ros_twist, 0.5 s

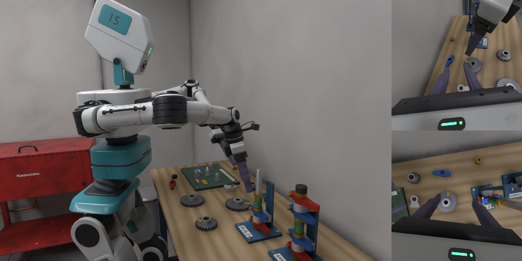R 550 -92 116, 25 2 -97, 9 -100 0, 100. L 529 60 148, 47 -53 -70, -75 -66 0, 46. Base. Camera 482 -966 491, -13 97 -20, 99 13 -3

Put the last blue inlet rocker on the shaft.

right_twist: {linear: {x: 0.162, y: 0.151, z: -0.061}, angular: {x: 0.00, y: 0.00, z: 0.00}}
right_gripper: {position: 0.100}
left_twist: {linear: {x: -0.004, y: 0.263, z: -0.040}, angular: {x: 0.00, y: -0.01, z: 0.06}}
left_gripper: {position: 0.046}
cmd_vel: {linear: {x: 0.000, y: 0.000}, angular: {z: 0.000}}
